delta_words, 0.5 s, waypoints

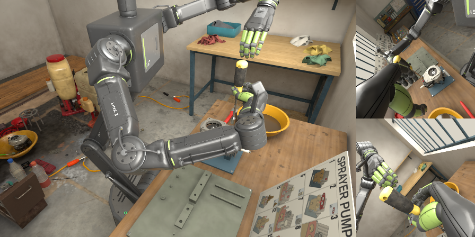R 185 353 625, -38 7 92, 92 6 38, 19, tips 15 31 124, 23 63 125, 6 65 125, -10 43 56, -22 42 51. L 239 286 775, -1 100 1, 57 0 82, 58, tips 15 -10 125, 21 -84 126, 4 -84 126, -13 -84 121, -27 -86 109. Base. Camera 1476, -1 60 80, 100 2 0

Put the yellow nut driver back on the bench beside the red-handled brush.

R left 2 down 49 away 112 tipnear 28 cw 17 tipright 7 close 14t504526490i498486495m500487495r500499500l501499501 L right 67 down 24 away 111 ccw 27 open 1t499501500i500500500m500500500r500500500l500500500 B500500500
